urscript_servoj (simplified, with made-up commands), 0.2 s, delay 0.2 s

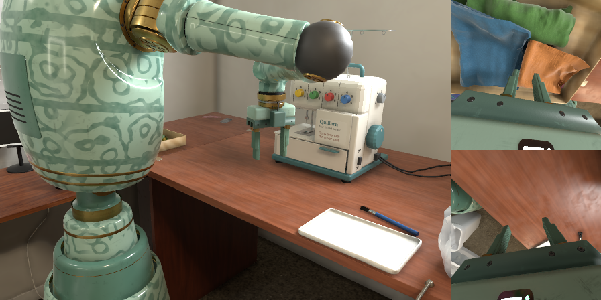R joints 70 74 -83 135 100 -98 24, 332 -301 124, 1 -1 -100, 92 -38 1, 66. L joints 76 86 -103 127 90 -70 -113, 305 363 66, 0 -10 -99, 5 -99 10, 28. Torso joints 317. Base. Camera -355 -870 416, 65 69 -31, 73 -68 0
right: servoj([1.2197, 1.2969, -1.4489, 2.3481, 1.7387, -1.7071, 0.4121])
right: rq_move(102)
left: servoj([1.3216, 1.5050, -1.7967, 2.2220, 1.5636, -1.2209, -1.9698])
left: rq_move(190)
set_torso([0.317])
set_base([0.000, 0.000, 0.0000])

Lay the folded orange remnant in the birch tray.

left: servoj([1.3532, 1.5199, -1.7600, 2.2522, 1.6254, -1.2987, -1.9304])
set_base([0.000, 0.000, -0.0001])
